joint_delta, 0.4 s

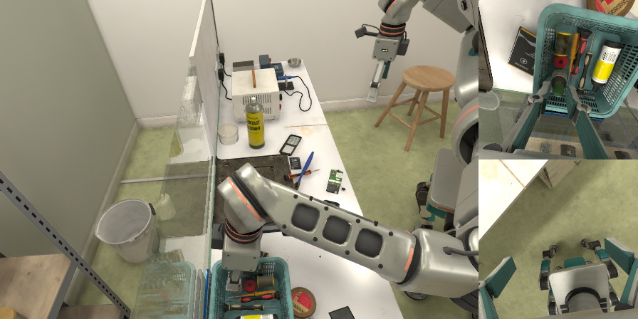R joints 161 6 -86 103 -98 110 -117, 493 39 139, 0 0 -100, 0 -100 0, 144. L joints -5 95 62 77 123 -113 56, 610 756 69, 18 10 -98, -48 88 1, 29. Torso joints 37. Camera 404 964 669, 43 -59 -69, -86 -50 -10

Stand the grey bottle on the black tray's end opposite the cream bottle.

R500500500500500500500501 L498499498501497507497487
